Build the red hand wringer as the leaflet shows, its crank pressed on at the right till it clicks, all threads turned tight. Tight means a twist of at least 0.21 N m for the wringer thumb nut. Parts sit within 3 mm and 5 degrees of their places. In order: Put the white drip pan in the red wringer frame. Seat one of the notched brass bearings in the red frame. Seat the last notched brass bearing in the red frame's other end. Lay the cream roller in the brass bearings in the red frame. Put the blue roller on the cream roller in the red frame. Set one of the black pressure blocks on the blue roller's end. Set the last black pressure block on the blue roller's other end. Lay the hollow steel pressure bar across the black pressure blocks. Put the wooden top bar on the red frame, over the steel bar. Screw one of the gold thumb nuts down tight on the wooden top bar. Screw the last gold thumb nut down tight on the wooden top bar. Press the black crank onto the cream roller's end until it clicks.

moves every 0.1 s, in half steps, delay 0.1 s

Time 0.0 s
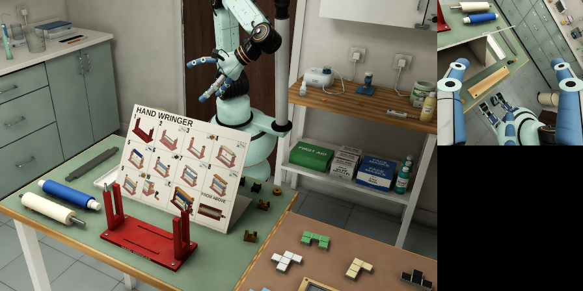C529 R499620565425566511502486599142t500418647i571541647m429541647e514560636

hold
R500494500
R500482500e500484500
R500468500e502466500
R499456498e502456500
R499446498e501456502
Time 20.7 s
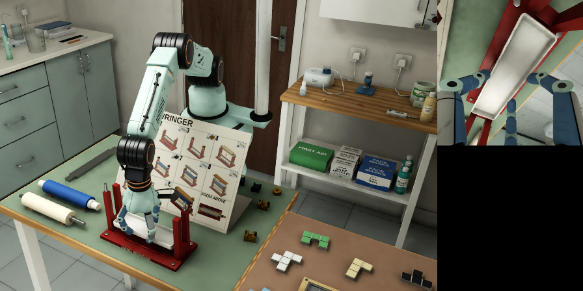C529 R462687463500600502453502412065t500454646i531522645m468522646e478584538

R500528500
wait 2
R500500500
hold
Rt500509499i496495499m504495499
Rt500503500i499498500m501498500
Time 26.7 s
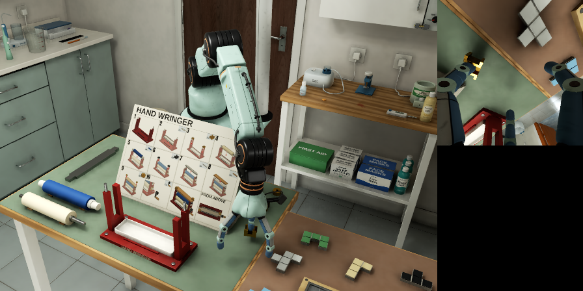C529 R531685454497599483478483404127t500428647i562536647m438536647e513582538

hold
R500496500
hold
hold
hold
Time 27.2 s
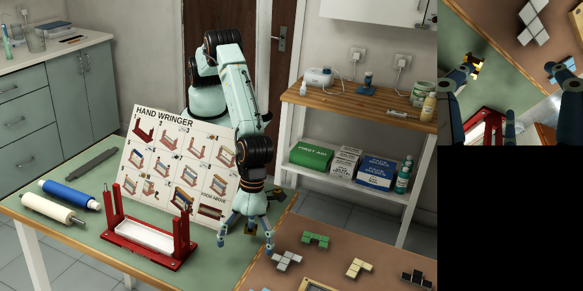C529 R531684454497599483478483404127t500428647i562536647m438536647e513581538

R500488498498494500500
R499474498496486499500
R493452494494472500500
R490434489493456502500t500499500
R487422486493444502500
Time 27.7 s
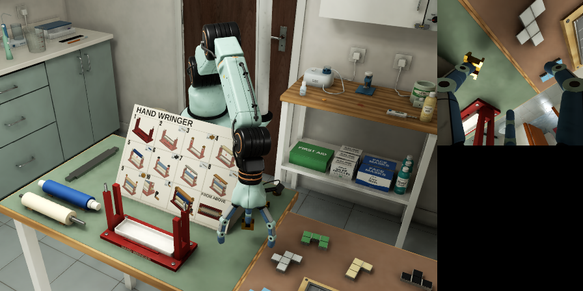C529 R531676453500598479494479402127t500428647i562536647m438536647e512577540

R485420486493442502500
R476414480497440505500
R469412478502438509500
R456424477506438510500t500501500
R444438478508440510500
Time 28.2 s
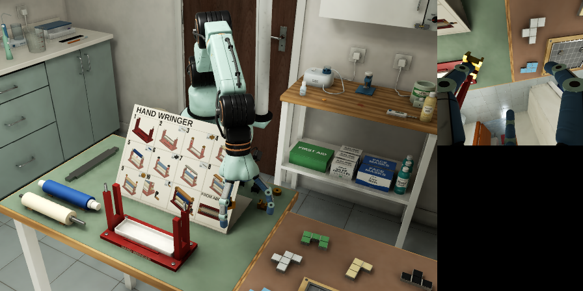C529 R524653448507597478549478416128t500427647i562536647m438536647e506570544

R435458481509444506500
R433472487510448502500
R440488491508458500500
R454498495504472499500
R468504498504482499500
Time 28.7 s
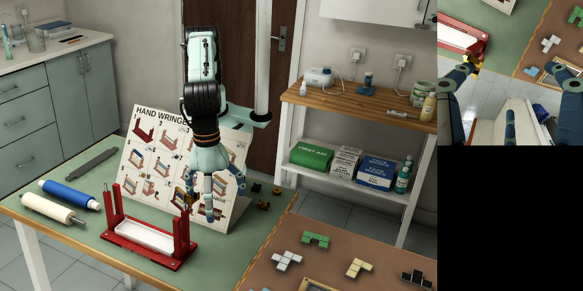C529 R508645444512599490583485446128t500428647i562536647m438536647e499579538

R480504499502488499500
R488506499502492499500
R494502500
R498502500
hold
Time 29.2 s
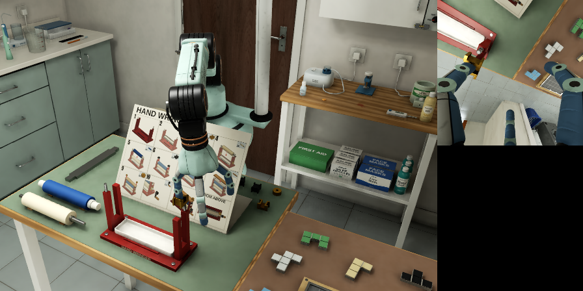C529 R504646444514599493587485453128t500428647i562536647m438536647e496584536

hold
hold
R499516504498498500500
R499530506
R499534504498498500500
R500534500
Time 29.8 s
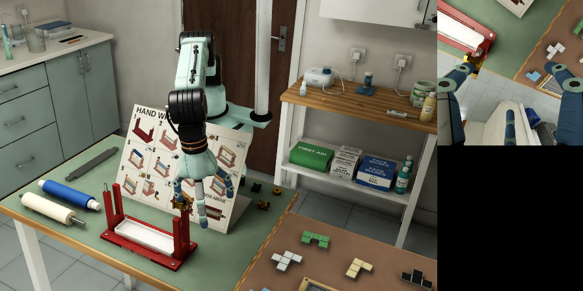C529 R503649445514599492587484454128t500428647i562536647m438536647e495582536

R500530500
R500528500
R500540500
R500556500
R500566500
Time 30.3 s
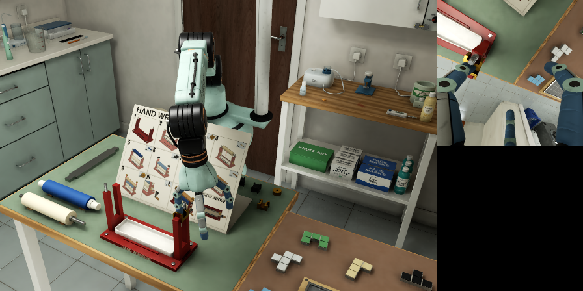C529 R504659445514599491587483454128t500428647i562536647m438536647e495584536

R500566500
R500564502
R498560501
R498544500
R502526499
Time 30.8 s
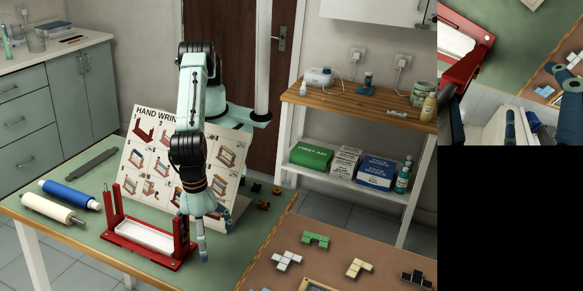C529 R503677445514599492587483454128t500428647i562536647m438536647e495589533

R507510496
R514502493
R519498490t500501500
R521496489
R521494491t500502500
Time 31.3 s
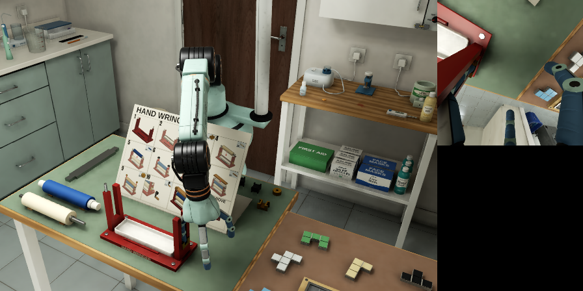C529 R506680443514599492587484454129t500427646i562536647m438536647e496593531

R516492494
R507496496
hold
R500500500
hold
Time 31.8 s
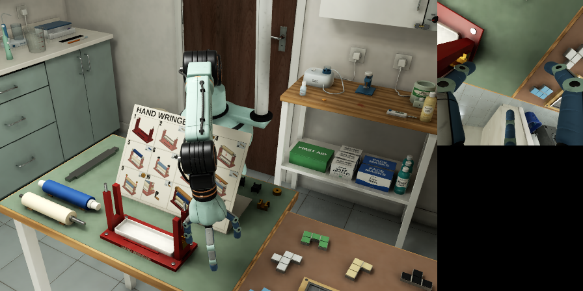C529 R509679442514599492587484454127t500428646i562536647m438536647e498595531

R500496498
R505486497
R510476494
R514468495
R516468496500498500500
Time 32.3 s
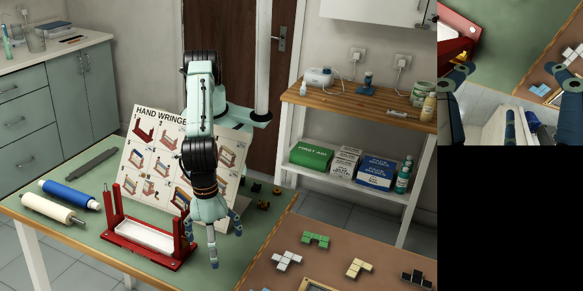C529 R510676441514599492587484454127t500428646i562536647m438536647e498594531

R524480502498494501500
R538496512493488504500
R560506525486478507500
R578512536483470508500
R588516545483464508500
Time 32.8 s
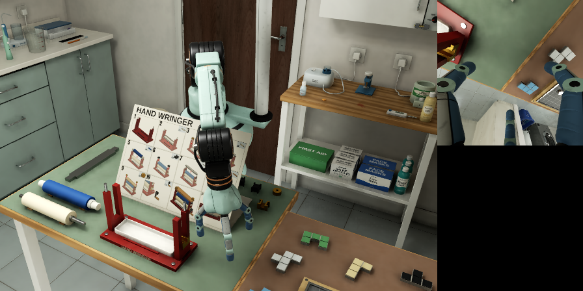C529 R520672443512598487592484464127t500428646i562536647m438536647e503587534

R590518552483460508500
R587516555485458511500
R584514560487458511500
R580514566491456510500
R577516571493452511500
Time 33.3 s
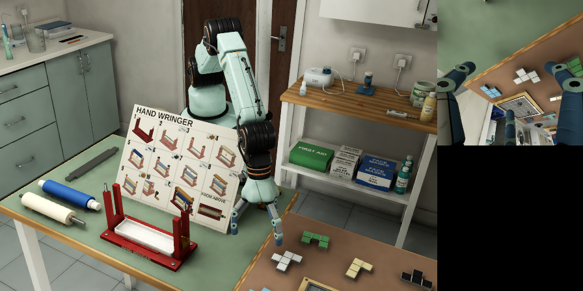C529 R543677457510597477600490502127t500428646i562536647m438536647e514574544

R566514574496450509500
R560510581500450508500
R550510589504448509500
R537510592506448510500
R522508594509450506500
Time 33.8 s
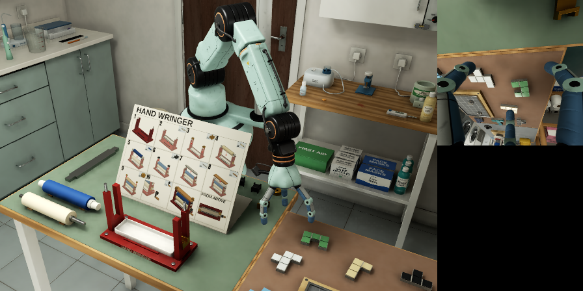C529 R561680479511597479588500548127t500428646i562536647m438536647e522566552

R508508599513452505500
R494506599517454506500
R481506598519456507500
R471506590519462505500
R466504576520468503500
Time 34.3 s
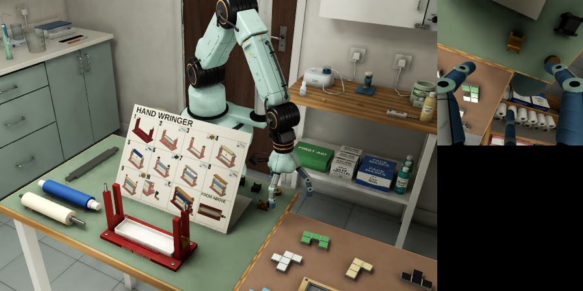C529 R562683506511599495557497582127t500428646i562536647m438536647e522558560

R469504558518476502500
R473504541516486504500
R481504526512492503500
R488504516508494502500
R494504509506496501500
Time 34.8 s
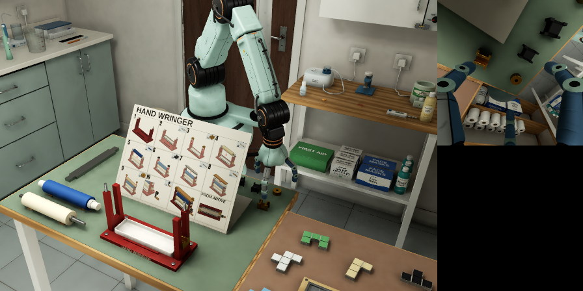C529 R555684521508599511541486590127t500428646i562536647m438536647e520556562

R497502503504498501500
hold
hold
R502512500
R504522501501502502500
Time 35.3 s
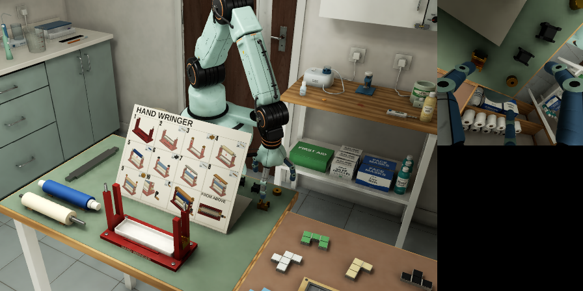C529 R554684523507599514539484591127t500428646i562536647m438536647e520556561

R504530501
R504530501
R501524502
R501516502
hold
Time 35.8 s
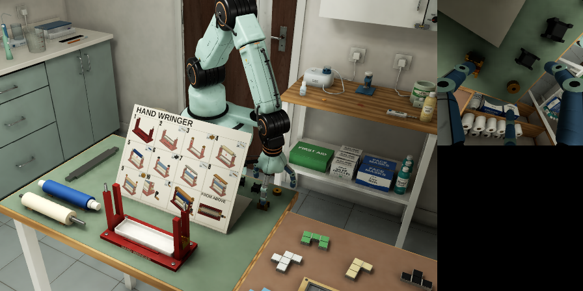C529 R555691523506599515540484590127t500428646i562536647m438536647e522560558

Rt500499501
R500494500
R500484500
R500476500
R500472500
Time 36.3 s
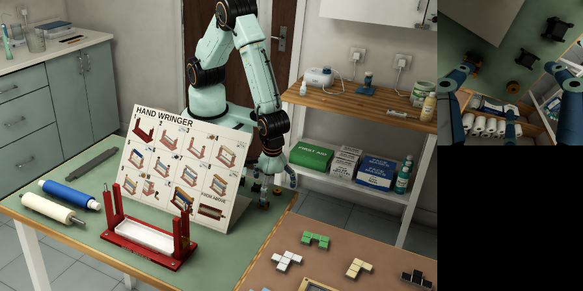C529 R555691523506599515540484590128t500427647i562536647m438536647e522560558

R500474500t500501500
R500482500
R500488500
R500492500t500500499
hold
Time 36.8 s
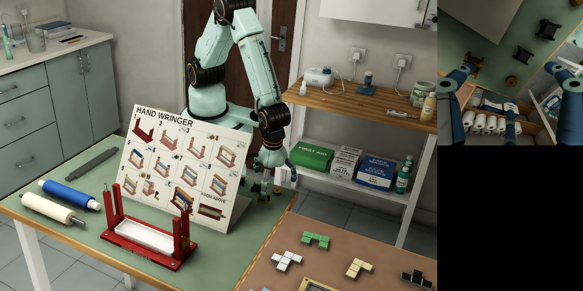C529 R555685523506599515540484590127t500428647i562536647m438536647e521557561

hold
hold
R500488500494500500500
R502474500489500503500
R506450500480502505500
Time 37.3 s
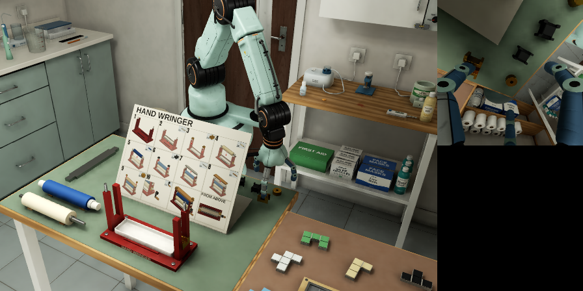C529 R555684523506599513540485591128t500428646i562536647m438536647e520556562

R510428494474504506500
R515410491472508505500
R518402486474512506500
R514400477479516503500
R507404471484520500500
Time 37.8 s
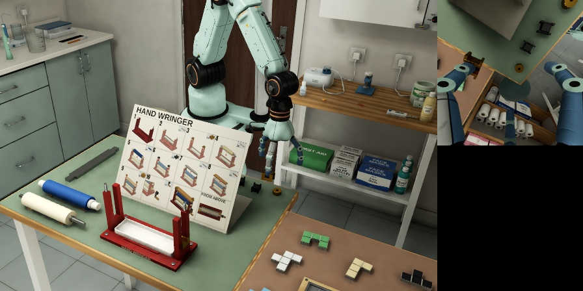C529 R558663521501600491545508589127t500428646i562536647m438536647e516545578

R497404464489522495500
R481406460496526493500
R461414457500530492500t500499501
R447422458504532491500
R434434461507534489500
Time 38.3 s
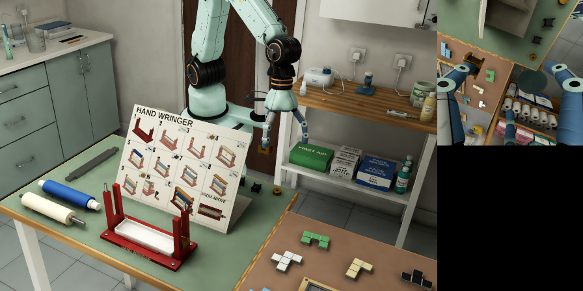C529 R554638511503598482565512575127t500428646i562536647m438536647e508539587

R421444462507536489500
R414456466506536491500
R407464466506538491500t500500499
R404474470506540491500
R402484471506540493500
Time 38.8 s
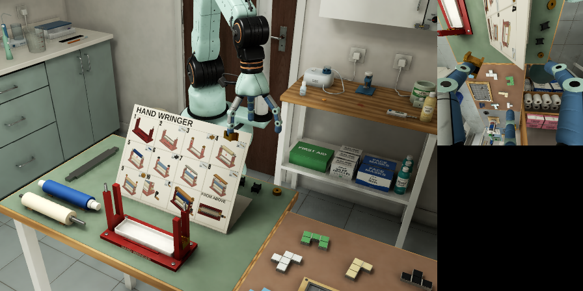C529 R532623501508599487587499549128t500428647i562536647m438536647e501538588

R400492471504542493500
R402500471504542493500
R400508473503542495500
R400518471503540497500
R405524468503540497500
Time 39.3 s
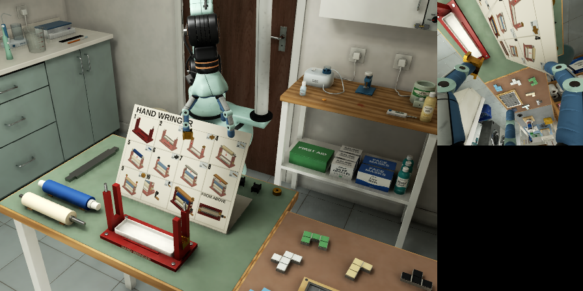C529 R505621493512599488599490511128t500428646i562536647m438536647e494540585

R407528468503538497500
R407534466503534497500
R408538464503532495500
R412540463503528495500
R414544464503526497500
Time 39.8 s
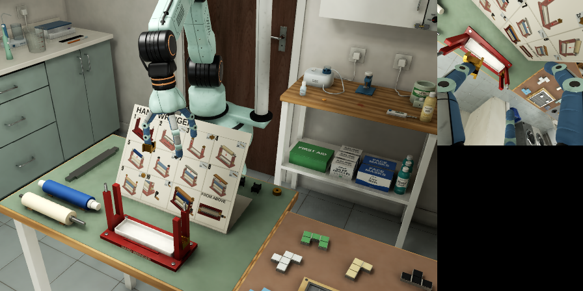C529 R479630484513598488596485476128t500428646i562536647m438536647e486546574

R419544463505524497500
R424542464505520495500
R439538470505514497500
R454530478502510499500
R470520486502506499500
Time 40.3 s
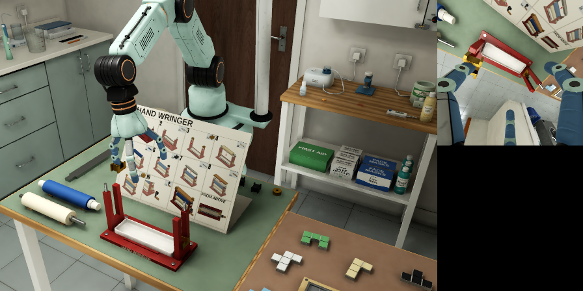C529 R458641474516598490588482457128t500428646i562536647m438536647e476558560

R480512491500504498500
R487508495500502498500
R495506497
hold
R500500500
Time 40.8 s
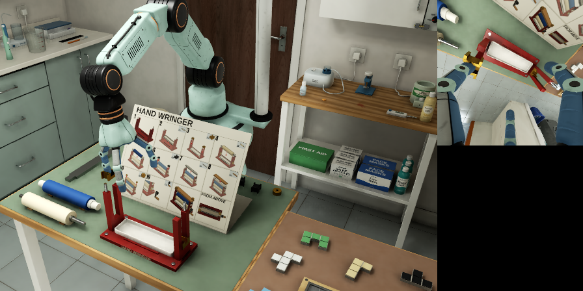C529 R453645472517598491586480454128t500428646i562536647m438536647e472562556

Rt500501501
hold
R500502500
R501514502496500499500
R503528503494500499500
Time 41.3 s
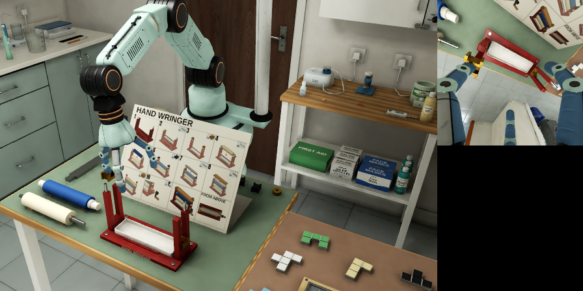C529 R452645472517598491586480454127t500429647i562536647m438536647e472563556

R501534502t500499499
R500534500
R500530500
R500528500
R500540500
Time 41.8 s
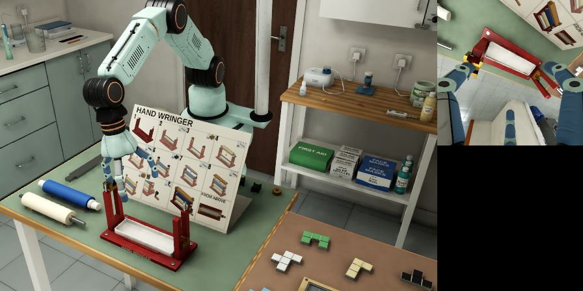C529 R453654472518598488586479454128t500428647i562536647m438536647e472563555

R500556500
R500564500
R500566500
R500564500
R500558500
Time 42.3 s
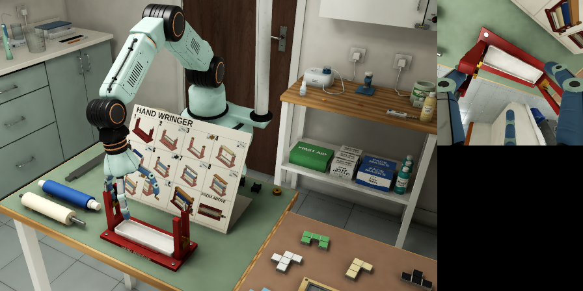C529 R453669472518598488586479454128t500428646i562536647m438536647e470569551

R500544500
R502526500
R507510498t500501500
R514500493
R519498490
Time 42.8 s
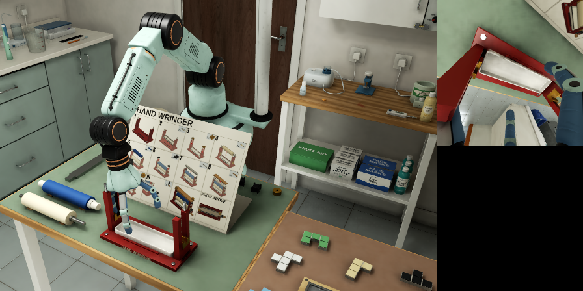C529 R453679471518598488586479454128t500427646i562536647m438536647e469573548

R521496489
R519494490
R515492491t500502501
hold
R502498499t500499500
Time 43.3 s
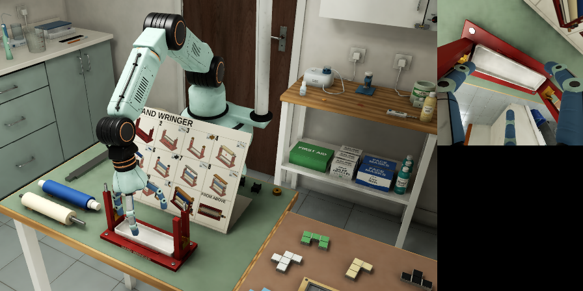C529 R458678469518598488586479454127t500428646i562536647m438536647e471573547

Rt500499500
hold
R500498500
R505488497
R512474495t500506500i495497500m504497500
R516464494t500512500i490494500m510494500
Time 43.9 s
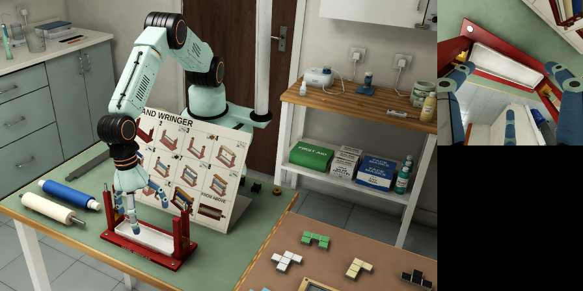C529 R459676468518598488586479454128t500428647i562535647m438536647e472572547

R517456492497502503500i490494500
R517446492494508509500t500508500i490494500m510494500
R515438498491516512500t500504500i490494500m510494500
R503426505488528514500t500504500i489494500m510494500
R485418511486540513500t500505500i496498500m510494500
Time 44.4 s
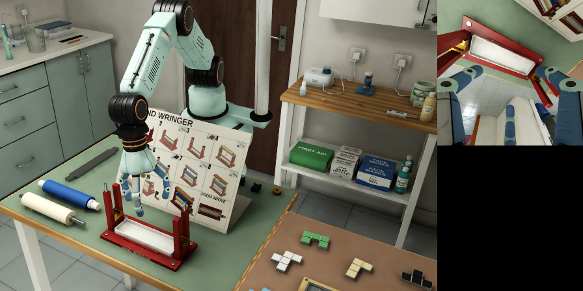C529 R463661467509598481583482447096t500441647i547527647m452528647e477564552

R458426518485548509500t500508500i496498500m504498500
R435444521487552503500t500509500i497498500m504498500
R415468520490550498500t500508500
R403488517491548496500t500506499i487493498m513492498
R400508514493548496500t500503500i499499500m501499500
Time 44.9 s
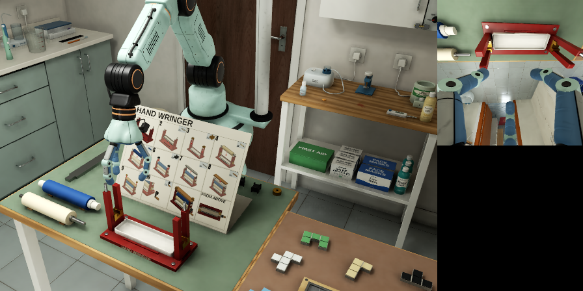C529 R446646471494595469552477418078t500452647i541523647m460523647e478553565

R401520510495546495500i501501500
R403530507498544491500
R405536507502546490500
R408544514504548491500m499501500
R413548519507546489500
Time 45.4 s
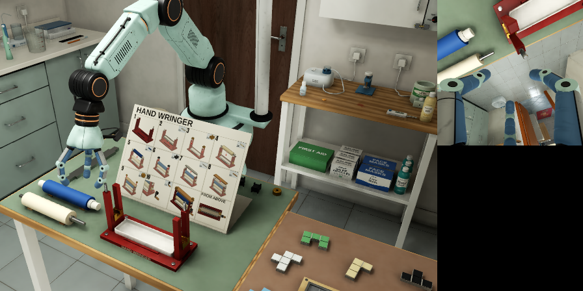C529 R419653474488595472510473404075t500454647i539523646m461522647e467559562

R416552524509542488500
R418554529511538488500
R421556536513538489500
R424556541513534489500
R432554543513528489500
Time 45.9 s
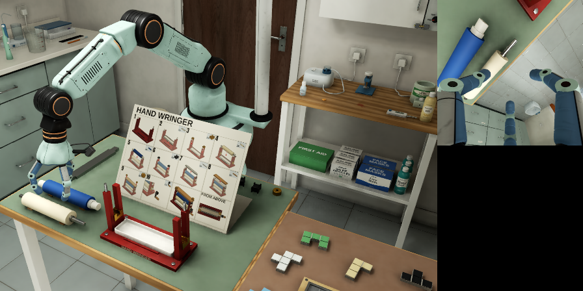C529 R397668483492599486470484406075t500454647i539523646m460523647e453574556

R439550538513522491500
R452540533512516493500
R465530526510510494500
R477520517507506498500
R485516511504504499500
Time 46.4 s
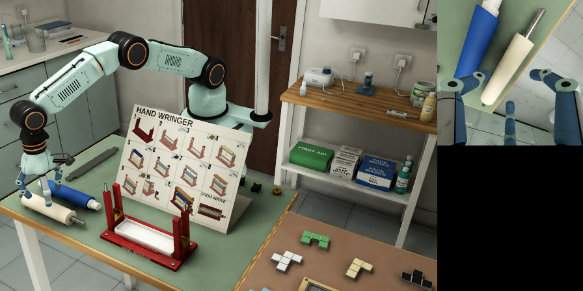C529 R383679492499600498454497411075t500454647i539523646m460523647e441590554

R492510506502502499500
R495506503
hold
R500502500
hold
hold
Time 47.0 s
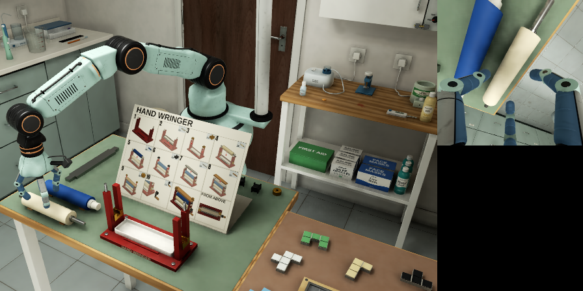C529 R382681493499600499453499412075t500454647i539523646m460523647e439593554

R500510500
R500522500
R500534500500500498500
R500540500
R500544502
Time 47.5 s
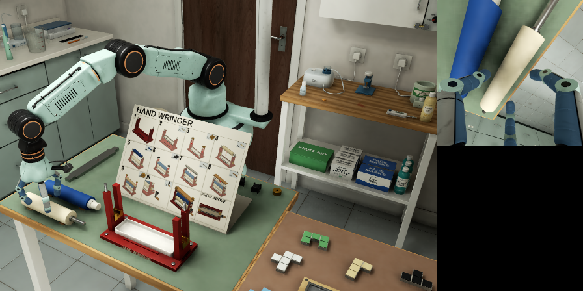C529 R382687493500600500453500412075t500454647i539523646m460523647e438596553

R500540500
R500532500
R500522500
R500510500
hold
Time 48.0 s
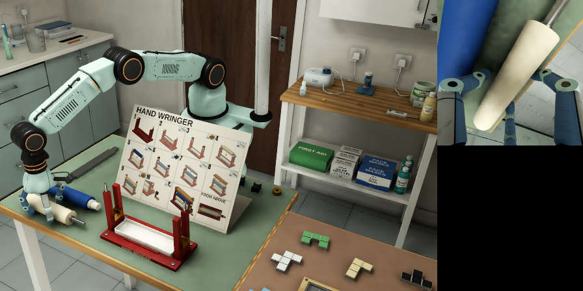C529 R381695493500600500453500412075t500454647i539523646m460523647e437601552

hold
Rt500512500i490494500m510494500
hold
Rt500513500i490494500m511494500
Rt500506500m505497500
Rt500500499i496497500m505496500
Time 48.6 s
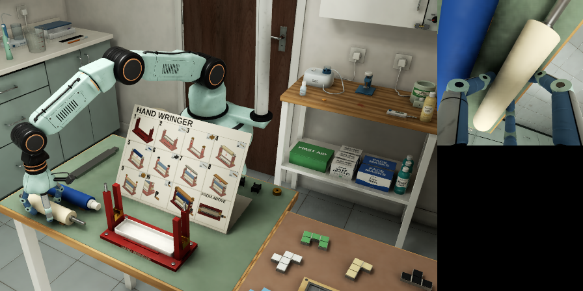C529 R381696493500600499453500412057t500464647i532519647m468519647e437601552

Rt500500499i496496500m505496499
Ri495496500
hold
Rt500506499i494496498m507495498
Rt500511497i489492495m512491495
Rt500514496i485489493m517489493
